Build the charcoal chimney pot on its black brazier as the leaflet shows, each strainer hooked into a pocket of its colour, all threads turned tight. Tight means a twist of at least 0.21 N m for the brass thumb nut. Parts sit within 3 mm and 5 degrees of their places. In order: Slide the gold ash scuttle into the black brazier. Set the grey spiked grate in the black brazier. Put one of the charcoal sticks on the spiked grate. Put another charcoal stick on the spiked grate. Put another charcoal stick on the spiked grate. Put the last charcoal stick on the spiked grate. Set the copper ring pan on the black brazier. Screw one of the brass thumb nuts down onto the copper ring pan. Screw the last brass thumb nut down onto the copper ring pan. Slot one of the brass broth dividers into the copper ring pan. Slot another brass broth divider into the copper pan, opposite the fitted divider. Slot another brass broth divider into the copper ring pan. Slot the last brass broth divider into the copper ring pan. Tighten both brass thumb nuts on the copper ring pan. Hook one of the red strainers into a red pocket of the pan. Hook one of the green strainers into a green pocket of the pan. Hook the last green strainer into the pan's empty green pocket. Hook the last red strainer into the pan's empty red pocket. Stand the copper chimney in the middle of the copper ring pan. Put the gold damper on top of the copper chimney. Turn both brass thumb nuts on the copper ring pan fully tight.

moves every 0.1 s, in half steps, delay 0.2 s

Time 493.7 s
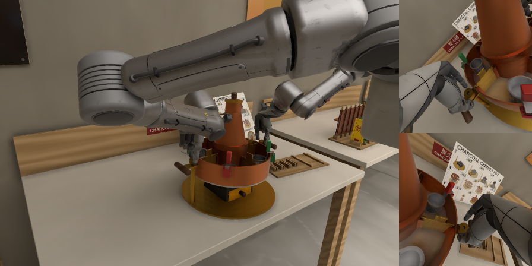C521 R561601511500600500470500595021t514525634i516577636m507547580r489544571e651522510 L494601464500600500529500404021t514475634i517423636m507453580r489456571e461527362

R529432505511464506500 L551408484501534498500e486422499
R539436508509462507500 L567420479498534499500e491432508
R545442510509462507500 L580434476498536499500e496448512
R551446512509464507500 L591456472498536499500
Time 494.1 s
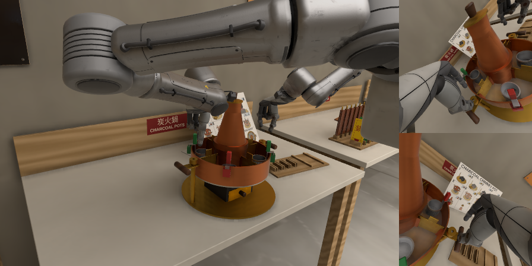C521 R565587512496600507449492585022t514524634i516577636m507547580r489544571e662511511 L501583462500600501509501400021t514476634i517423636m507453580r489456571e458512361

R553450513508464509500 L593478471498534499500
R558456517508464509500 L571508477498526499500
R562462518505462509500 L544530486500518500500
R565468518505462509500 L519534492
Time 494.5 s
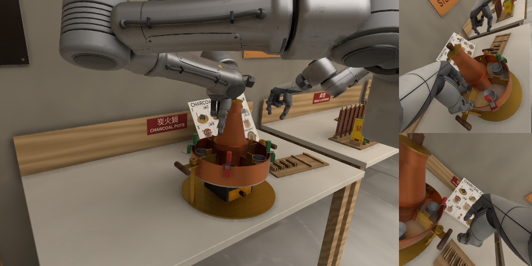C521 R574576515488598512428483568022t514524634i517577636m507547580r489544571e682501507 L518573456500600500484500401021t514476634i517423636m507453580r489456571e458506364

R566470519506464512500 L505522496501504498500
R570476521505464514500 L500512497
R572480521503462512500 L500506497
R572488521501462511500
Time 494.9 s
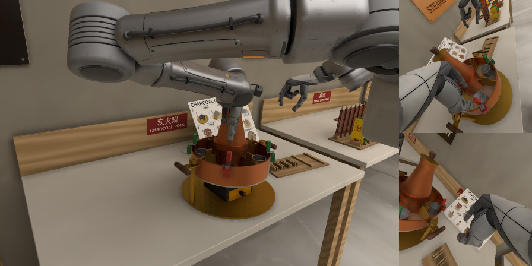C521 R587568519478597513414474545022t514524634i517577636m507547580r489544571e702493497 L524579455500600500475500403021t514476634i517423636m507453580r489456571e458511366

R574494522501464511500
R574500522501466511500
R567504522501466511500
R551510517500472510500
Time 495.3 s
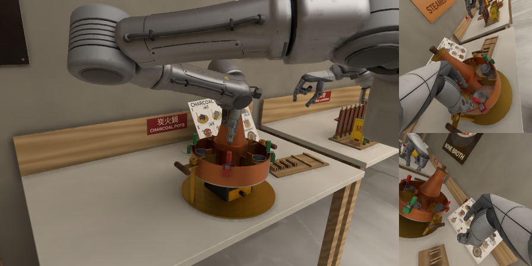C521 R602565523467594508408466519022t514524634i517577636m507547580r489544571e716493486 L524580455500600501475501403021t514476634i517423636m507453580r489456571e459512365

R530516511499482507500
R513512503499492504500
hold
hold
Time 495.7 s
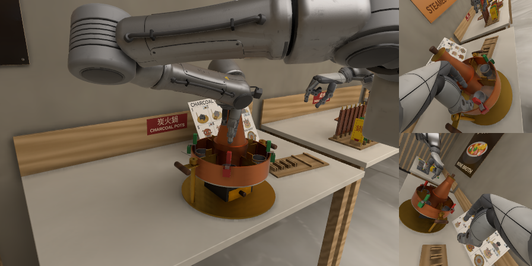C521 R613567527459591502409459500022t514524634i517577636m507547580r489544571e720498482 L524580455500600501475501403021t514476634i517423636m507453580r489456571e459512365

hold
hold
hold
hold
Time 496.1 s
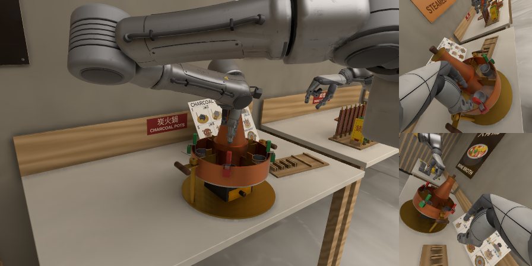C521 R613568527459591501409459499022t514524634i517577636m507547580r489544571e720499482 L524580455500600501475501403021t514476634i517423636m507453580r489456571e459512365

L498500496
hold
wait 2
L495522496t501496500i500504500
L491546495t500495499i500505499
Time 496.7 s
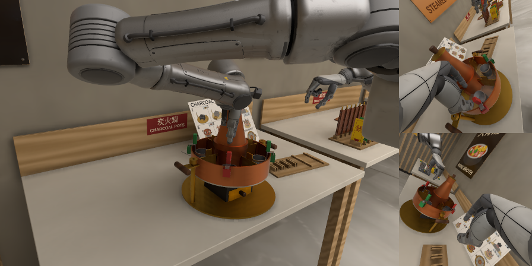C521 R613568527459591501409459499022t514524634i517577636m507547580r489544571e720499482 L524580455500600501475501403021t514476634i517423636m507453580r489456571e459512365

L491556495500502500500t502482496i502518496m500500497r500500498
L494552495t500498500i499502500m500499500r500501500
L497544498500500500500t500493498i501508498m500500499r500500499e506526505
L500536497t499507502i499493502m500500502r500500501
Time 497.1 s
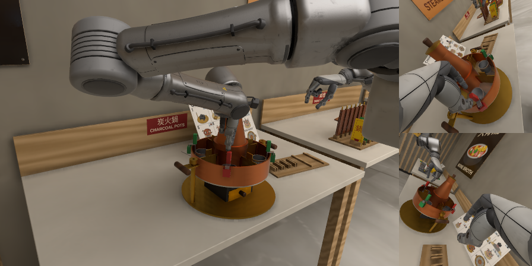C521 R613568527459591501409459499022t514524634i517577636m507547580r489544571e720499482 L523588454500600500474500403012t515469633i517430635m507453580r489456571e459517364

L500522497i499495501
hold
hold
hold
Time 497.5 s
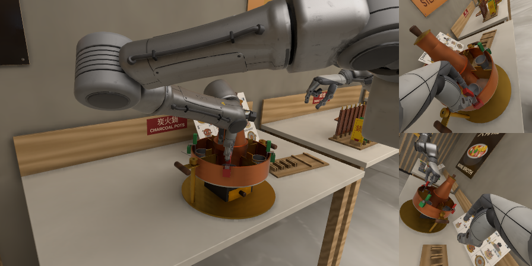C521 R613568527459591501409459499022t514524634i517577636m507547580r489544571e720499482 L522596454500600500474500403011t515469634i517430635m507453580r489456571e460522364

Lt501496500i500504500
Lt501494500i500505500
Li501506500
Lt501496500i501506500
Lt501496500i501506500
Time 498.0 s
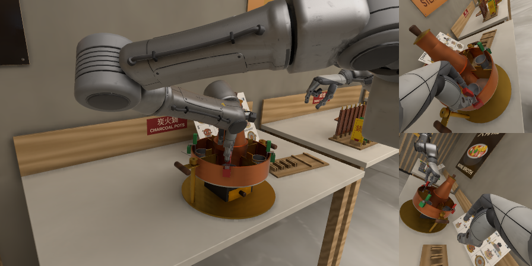C521 R613568527459591501409459499022t514524634i517577636m507547580r489544571e720499482 L522596454500600500474500403008t516467634i516432636m507453580r489456571e460522364

Li500504500
Lt501496500i500500499
Lt500494498i501510497m500500499
Lt502479492i504524490m500500497r500500497
Lt504467483i507537481m500500496
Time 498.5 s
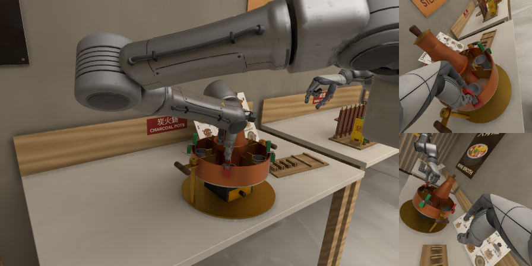C521 R613568527459591501409459499022t514524634i517577636m507547580r489544571e720499482 L522596454500600500474500403003t516463634i517435636m507453580r489456571e460522364

Lt504463481i508538479r500500497
Lt504463481m500500497r500500497
L500494497t504464482m500500497r500500497
L500488497t504465482i508538478m500500497r500500497
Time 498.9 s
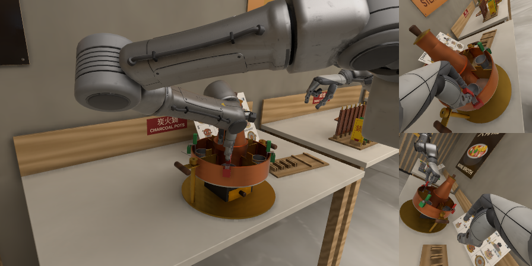C521 R613568527459591501409459499022t514524634i517577636m507547580r489544571e720499482 L522596454500600500475500403000t517461633i517437635m507453577r489456568e460522364

L500476497t504465482m500500497r500499497
L501458496500498500500t504464481m500500497r500499497
L501438496499494502500t504465482m500500497r500499497
L500418497499492502500t504465482m500500497r500499497
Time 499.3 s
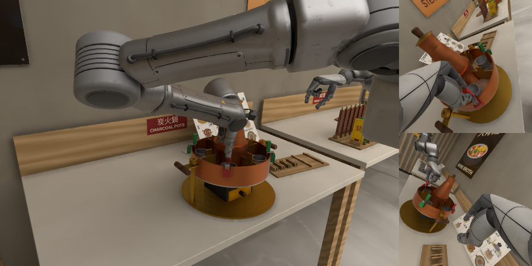C521 R613568527459591501409459499022t514524634i517577636m507547580r489544571e720499482 L522594454500600500475500403000t517461633i517437635m507453574r489456565e460521364

L498414499500492500500t504465482m500500497
L500424497500492500500t504465482m500499497r500499498e495440509
L498446499500494500500t504465482r500499499e498458509
L501472498500496500500t504465482e501484508
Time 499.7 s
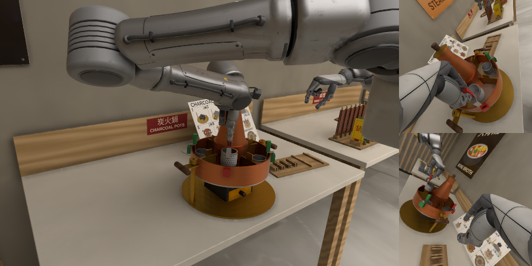C521 R613568527459591501409459499022t514524634i517577636m507547580r489544571e720499482 L522580454500600500479500402000t517460633i517437635m507452571r489455561e458511364

L500498497500496500500t504465482e502502507
L500514497t504465482i508539478
L500518497t504465482
R501498496 L500514497500500500500t504465482
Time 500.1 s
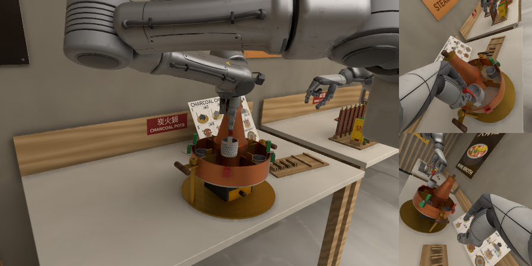C521 R613568527459591501409459499022t514524634i517577636m507547580r489544571e720499482 L522572455500600500483500401000t517460633i517437635m507451568r489454560e458506365

L500506497t504465482
Lt503465482
Lt503465482
Lt503465482
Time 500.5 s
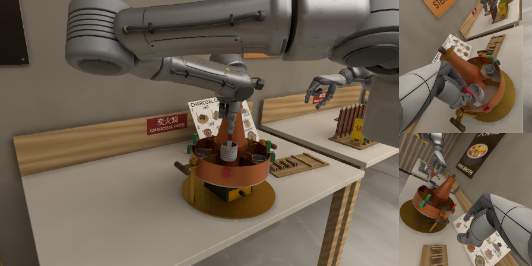C521 R613568527459591501409459499022t514524634i517577636m507547580r489544571e720498482 L522575455500600500484499401000t517460633i517437635m507451568r489454560e458508365

Lt503465482
L498512496501502498500t503465482
L494534495505506494500t503465482
L494554495505506494500t503465482
L495562496t503465482
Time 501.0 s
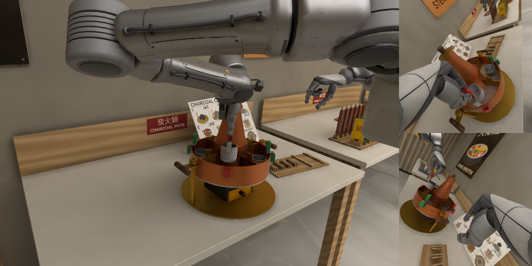C521 R613568527459591501409459499022t514524634i517577636m507547580r489544571e720498482 L522577455500600500483500402000t517460633i517437635m507451568r489454560e458509365

L500558497t503465482
L500546497t503465482
L500536497t503465482
L500530497t503465482
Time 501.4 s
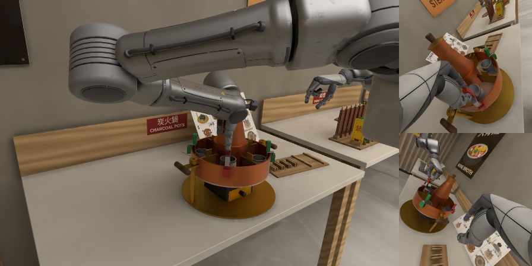C521 R613568527459591501409459499022t514524634i517577636m507547580r489544571e720498482 L521589455503600502481502402000t517460633i517437635m507451568r489454560e459518362

L501524496t503465482
Lt503465482
Lt503465482
Lt503465482
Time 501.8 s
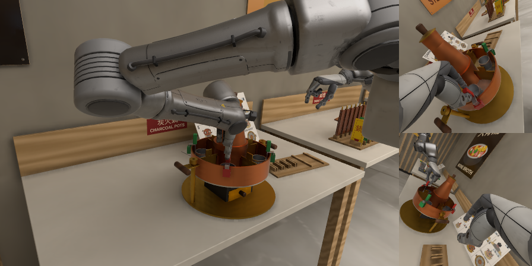C521 R613568527459591501409459499022t514524634i517577636m507547580r489544571e720498482 L522595454503600502481502402000t517460633i517437635m507451568r489454560e461524362

L500498497501500498500t503465482
Lt503465482
Lt503465482
Lt502467484i507537479
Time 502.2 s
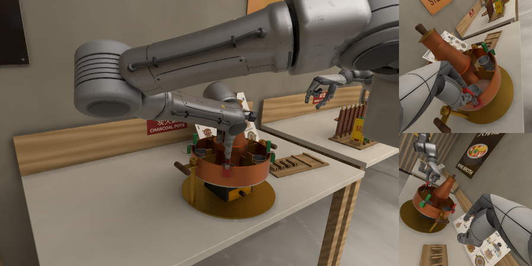C521 R613568527459591501409459499022t514524634i517577636m507547580r489544571e720498482 L522595454503600502481503402000t517460633i517437635m507451568r489454560e461524361

L500500497t501483494i503519493
L500504497t500500499i499500500
Lt500501500i500499500
hold
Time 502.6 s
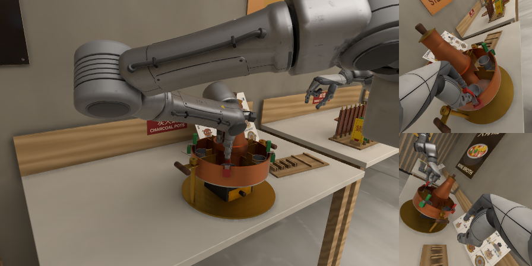C521 R613568527459591501409459499022t514524634i517577636m507547580r489544571e720498482 L522596454503600502481503402001t517461634i517437636m507451568r489454560e461525361

Lt500500499i500500499
Lt500501500i500499500
L500488497t499504500i499496500m500500501r500501501
L500470497t499505501i499495500m500502504r500502505
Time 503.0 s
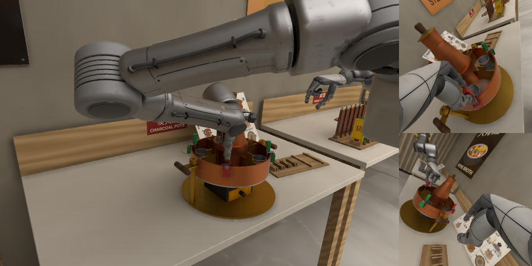C521 R613568527459591501409459499022t514524634i517577636m507547580r489544571e720498482 L522596454503600502481503402004t516463633i517435635m507452568r489454560e461525361

L500460497i499497500m500503505r500501506e492466507
L500462497m500500506r500501506e493462509
L498470499m500500504r500501506e495474506
L500482497r500501505
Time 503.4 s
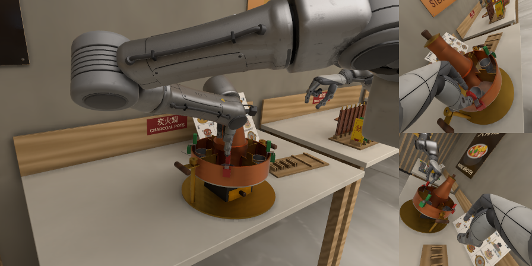C521 R613568527459591501409459499022t514524634i517577636m507547580r489544571e720499482 L522590455503600502481503402009t516468634i516430636m507454572r489455565e460521362

L500490497m499500502
L500494497m499500502
L500496497m500500502r500500501
Lm500500502
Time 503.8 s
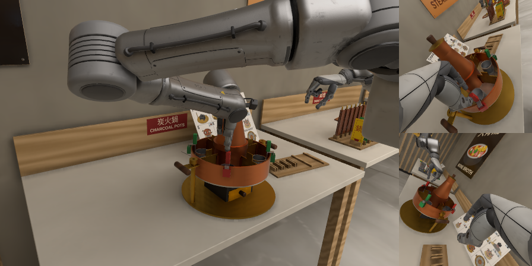C521 R613568527459591501409459499022t514524634i517577636m507547580r489544571e720499482 L522587455503600502481503402010t515468634i516430636m507453576r489456571e459518362

Lm500500502
Lm500500502
Lm500500502
R500492497500496500500 L500492497500504500500t500503500i500498500m500499502
R498484499500490500500 L498480499500512500500
R493486502500484500500 L496466499499522502500
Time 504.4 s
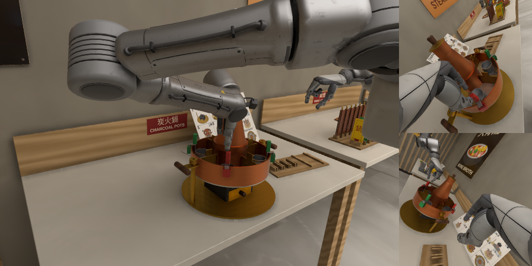C521 R613568527459591501409459499022t514524634i517577636m507547580r489544571e720499482 L522587455503600502480503402010t515468634i516430636m507454579r489456571e459517362

R489498504499480502500 L494456501499528502500
R489510504497480500500 L494448505500532500500
R493514502499486502500 L492446507500536500500
R498508499500492500500 L490446510500536500500
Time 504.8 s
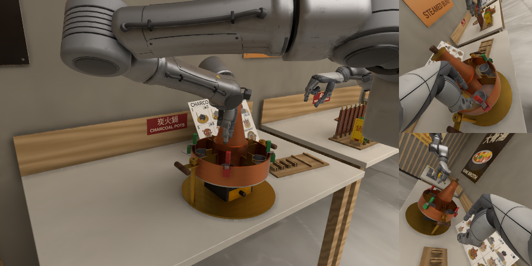C521 R612566528458591496410458490022t514524634i517577636m507547580r489544571e717500485 L521581455503600501467502406014t515471634i516428636m507453580r489456571e458508363

L487448513500536500500
R501498496 L484450518499536502500e521388544
L480454522499534502500
L478458526499534502500
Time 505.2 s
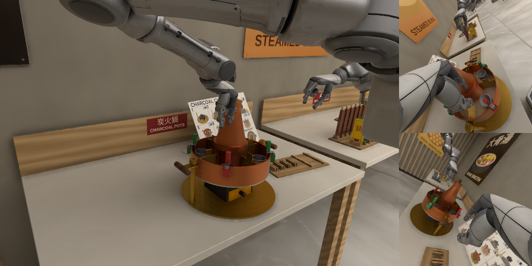C521 R611569528459591492411458484022t514524634i517577636m507547580r489544571e715502487 L518569458503600501441502420014t515471634i516428636m507453580r489456571e458488367

L476462527499534502500
L475468529497536500500
L471476531498536499500
L473486532500536500500e507534543
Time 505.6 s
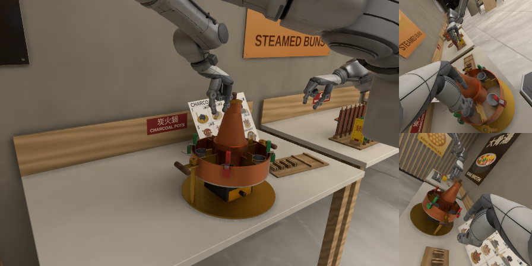C521 R611569528459591492411458484022t514524634i517577636m507547580r489544571e715503487 L513560465501600500423501437014t515471634i516428636m507453580r489456571e462474374

L473498532500534500500
L480506525499528502500
L487514513499520502500
L495512504500512500500
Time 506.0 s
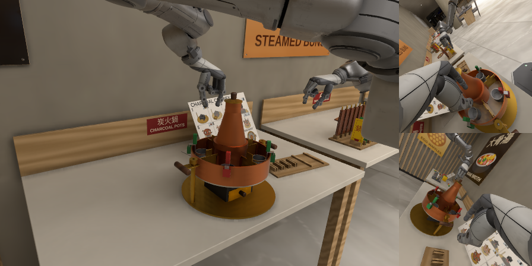C521 R611569528459591492411458484022t514524634i517577636m507547580r489544571e715503487 L507558472502600500409502458014t515471634i516428636m507453580r489456571e463481382

hold
L499500494
hold
hold
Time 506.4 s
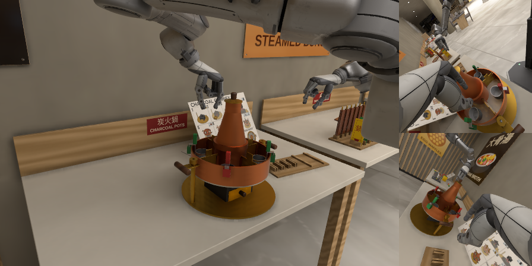C521 R611569528459591492411458484022t514524634i517577636m507547580r489544571e715502487 L506560473502600499406501465014t515471634i516428636m507453580r489456571e464485386

B504500499
B514500500
B525501500
L495504504500500500500 B530501500
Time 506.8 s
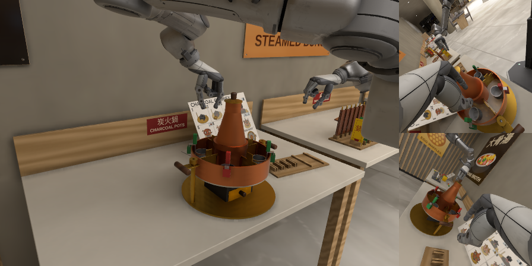C521 R611569528459591493411458484022t514524634i517577636m507547580r489544571e715503488 L506560473502600499406501465014t515471634i516428636m507453580r489456571e464485386

B528501500
B518500500
hold
hold
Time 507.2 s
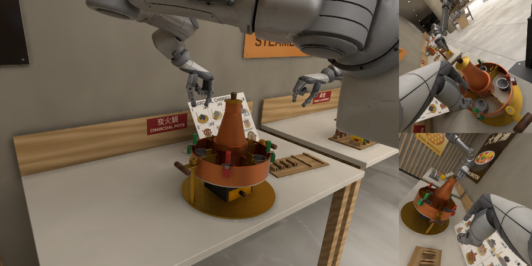C521 R603570540459591492410458484022t514524634i517577636m507547580r489544571e708503497 L498561485502600499406501465014t515471634i516428636m507453580r489456571e457486396

R509490485502500501500
L498498496
hold
hold
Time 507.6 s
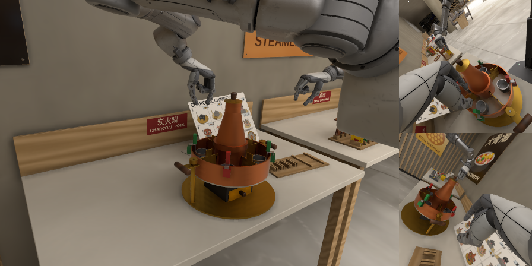C521 R605568537458591493411458484022t514524634i517577636m507547580r489544571e708502497 L500559482501600500406501465014t515471634i516428636m507453580r489456571e456485396

R497500500
hold
hold
hold
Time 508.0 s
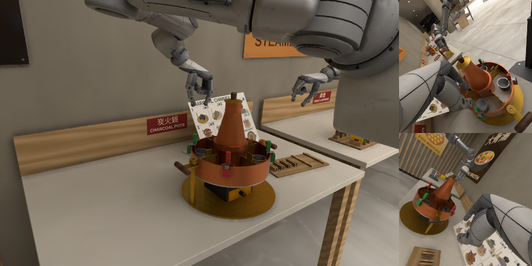C521 R603569539459591492411458484022t514524634i517577636m507547580r489544571e707503498 L498561485502600499406501465014t515471634i516428636m507453580r489456571e457485397

L496488505500508500500
L492482514500516500500
L489496527500524500500
L485520536502530501500
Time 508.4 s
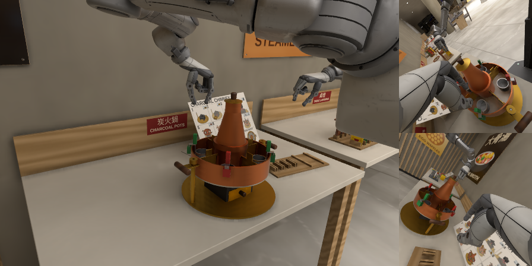C521 R604568538459591492411458484022t514524634i517577636m507547580r489544571e707503498 L499559484501600499406501467014t515471634i516428636m507453580r489456571e457485397

L487540533502536501500
L490554523502536501500e534546564
L493558512502534501500
L496556505500530503500
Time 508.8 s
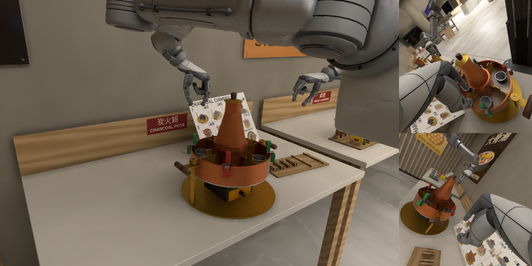C521 R604569539459591492411458484022t514524634i517577636m507547580r489544571e707503498 L496563491501600500401501488014t515471634i516428636m507453580r489456571e461492408

L498550499500520503500
L500544497
L498532496502502501500
L498518496
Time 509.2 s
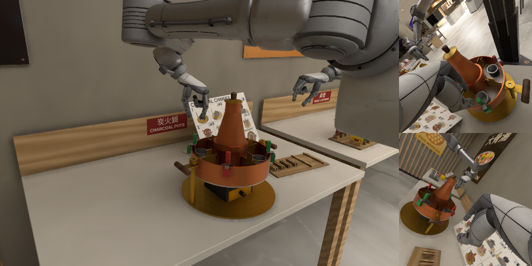C521 R604569539459591492411458484022t514524634i517577636m507547580r489544571e708502498 L495576494500600500400500510014t515471634i516428636m507453580r489456571e466500416

L500508497
L500504497
hold
L501500496
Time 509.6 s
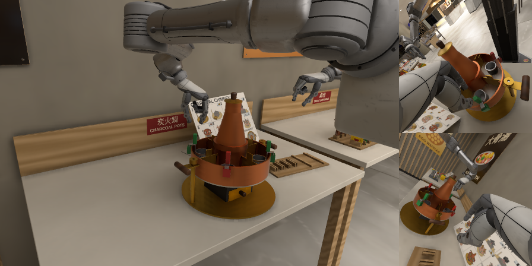C521 R604569539459591492411458484022t514524634i517577636m507547580r489544571e708503498 L495580494500600500401500510014t515471634i516428636m507453580r489456571e467504417

hold
hold
hold
hold
hold
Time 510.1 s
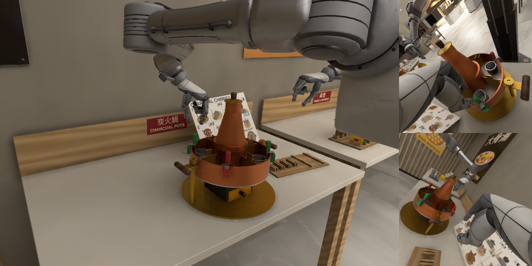C521 R604569539459591492411458484022t514524634i517577636m507547580r489544571e708503498 L495580494500600500400500510014t515471634i516428636m507453580r489456571e467504417

L498496496
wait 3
L500522500e512514514
L500546503e518528522
L500556503e520538520
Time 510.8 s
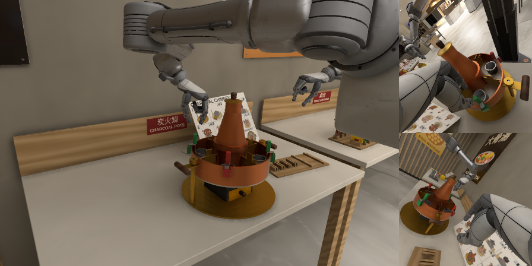C521 R604569539459591492411458484022t514524634i517577636m507547580r489544571e707503498 L495580494500600500400500510014t515471634i516428636m507453580r489456571e467504417

L499552502500500500500e519536518
L500546497
L501536496
L501520496
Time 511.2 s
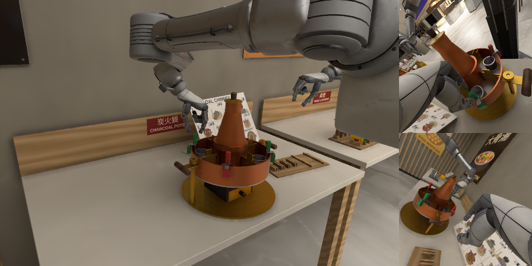C521 R604569539459591492411458484022t514524634i517577636m507547580r489544571e707503498 L495591495500600500400500510014t515471634i516428636m507453580r489456571e470510420

hold
L500498497
hold
Lt500498500i500503500
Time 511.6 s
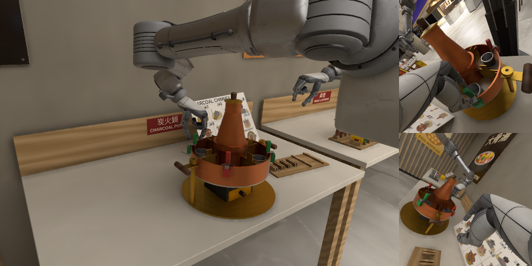C521 R604569539459591492411458484022t514524634i517577636m507547580r489544571e707502498 L495596495500600500400500510014t515471634i516428636m507453580r489456571e471513420

Lt501495500i501506500
Lt501495500i501507500
Lt501496500i501507499
Lt500496500i500506499
Lt501497500i500501499
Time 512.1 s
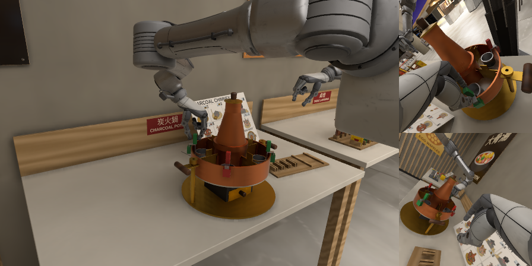C521 R604569539459591492411458484022t514524634i517577636m507547580r489544571e707502498 L495596495500600500400500510007t516467634i517434636m507453580r489456571e471513420

Lt501496500
Lt500494498i501507498
Lt502480493i504522492m500500497r500500497
Lt504468485i507535483
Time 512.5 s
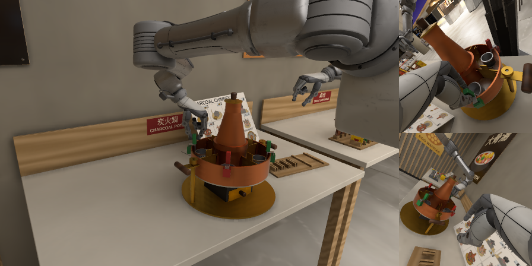C521 R604569539459591492411458484022t514524634i517577636m507547580r489544571e707502498 L495596495500600500400500510003t516464634i517435635m507453580r489456571e471513420

Lt504464482i507537479m500500496r500500497
Lt505464482m500500497r500500497
L498496496t504464482m500500497r500500497
L498490496t504464482m500500497r500500497
